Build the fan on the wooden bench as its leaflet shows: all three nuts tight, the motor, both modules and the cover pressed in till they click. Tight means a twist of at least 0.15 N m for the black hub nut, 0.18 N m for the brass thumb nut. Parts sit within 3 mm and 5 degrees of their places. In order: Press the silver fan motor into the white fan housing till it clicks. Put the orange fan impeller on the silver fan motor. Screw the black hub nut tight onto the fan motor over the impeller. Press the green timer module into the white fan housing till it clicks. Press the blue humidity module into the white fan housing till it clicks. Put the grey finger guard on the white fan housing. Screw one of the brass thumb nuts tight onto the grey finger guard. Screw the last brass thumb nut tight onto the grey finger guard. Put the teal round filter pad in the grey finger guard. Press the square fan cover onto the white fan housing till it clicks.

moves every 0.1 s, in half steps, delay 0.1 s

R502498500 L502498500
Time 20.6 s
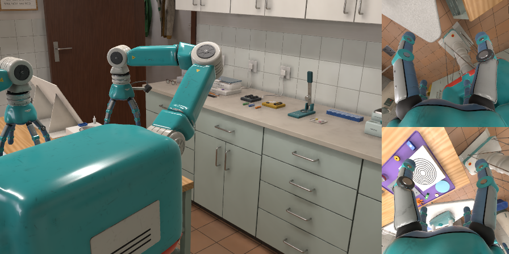C518 R441602580499600500440500420126t500427623i572500623m500572623r428500623e512549562 L384602514501600501560499580126t500573623i573500623m500427623r427500623e344567457

B496500499
B487500496
R504494496 B475500491
B464500486
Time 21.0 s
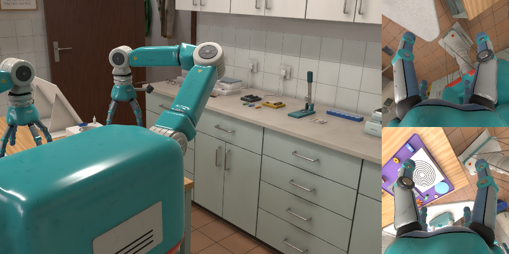C518 R446602577500600500439500421126t500427623i572500623m500572623r428500623e518549558 L389603511501600500561499579126t500573623i573500623m500427623r427500623e349567454

L508494493 B454500482
B446500478
R504498498 B441500475
B438500473
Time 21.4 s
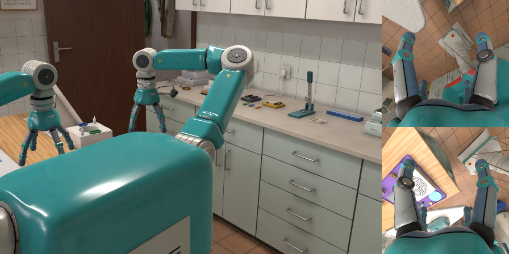C518 R470602561499600500435500424126t500427623i572500623m500572623r428500623e540549539 L410602499501600500565499576126t500573623i573500623m500427623r427500623e367567443

B439500472
B443499472
B449499472
B457499472
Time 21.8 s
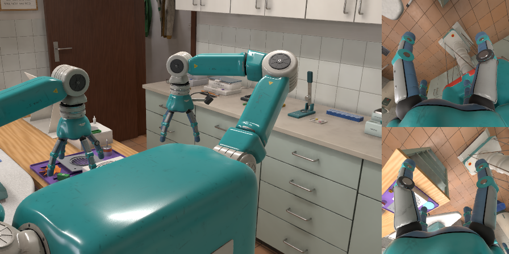C518 R495602544499600500432500427126t500427623i572500623m500572623r428500623e564550519 L432602484501600500568499573126t500573623i573500623m500427623r427500623e386567431

B468499475
B481499478
B493499481
B499499486
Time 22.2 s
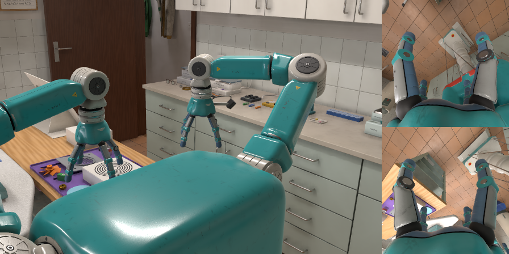C518 R508602537499600500429500430126t500427623i572500623m500572623r428500623e575549509 L442602479501600501571499570126t500573623i573500623m500427623r427500623e393567429

B502499488
B503499485
B504498481
B506497476
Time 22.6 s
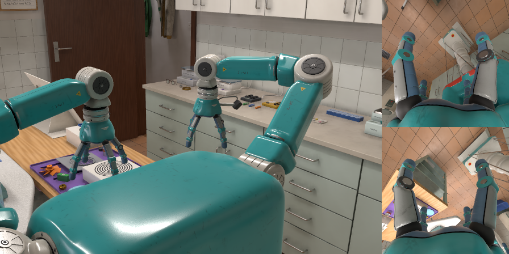C518 R513602536499600500425500434126t500427623i572500623m500572623r428500623e579549505 L444602482501600500575499566126t500573623i573500623m500427623r427500623e394567434

B507497472
B507496468
R502496498 B508495464
B509493460
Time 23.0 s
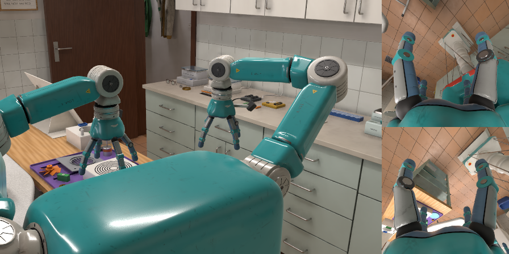C518 R524602534499600500418500442126t500427623i572500623m500572623r428500623e586550496 L450602489501600500582499558126t500573623i573500623m500427623r427500623e394567447

L502498502 B510492456
B510491452
B511489449
B513487446
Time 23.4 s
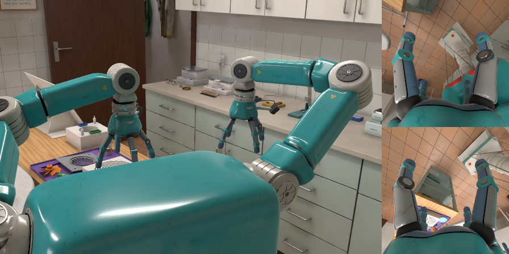C518 R541602529499600500410500457126t500427623i572500623m500572623r428500623e596550481 L460602497501600500590499543126t500573623i573500623m500427623r427500623e398567465

R502498500 B514485446
B515484447
B517481447
B518479445
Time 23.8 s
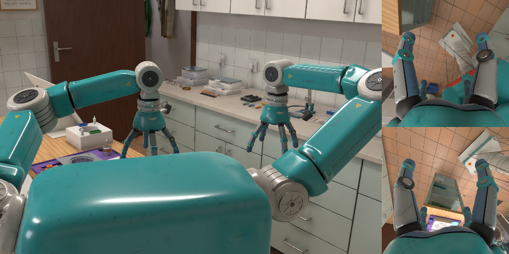C518 R562602518499600501402500478126t500427623i572500623m500572623r428500623e605550459 L476602505501600500598499522126t500573623i573500623m500427623r427500623e408567487

B520478442
B520476440
B521474438
L502496498 B521472438
